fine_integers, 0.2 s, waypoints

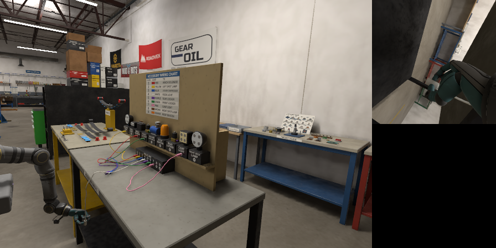R 481 17 622, 26 -83 -49, 95 30 0, 4, tips 15 27 90, 16 49 92, 6 38 53. Base. Camera 242 -1141 1383, 64 76 -15, 77 -64 4
48076,1700,62154,12847,17547,-7503,398,1490,2656,9015,1562,4866,9175,554,3762,5260,0,0,0

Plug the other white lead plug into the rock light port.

45059,4512,71781,16836,17744,-6917,0,1629,4115,8212,1838,3412,8282,553,3714,5319,35,-28,2
